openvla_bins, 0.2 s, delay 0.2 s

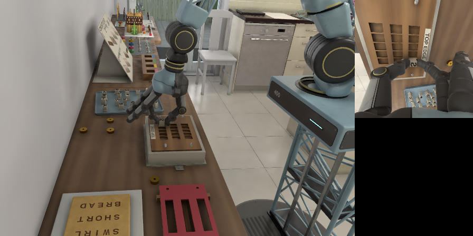R -51 2 954, -22 86 45, -96 -12 -23, 15, tips 0 -21 175, 30 108 170, 0 17 177, -30 108 170. Base. Camera 545, 7 -87 -48

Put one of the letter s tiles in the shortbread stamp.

128 130 129 128 128 128 0 128 128 129 128 125 130 128 130 129 128 125 130 128 128 128
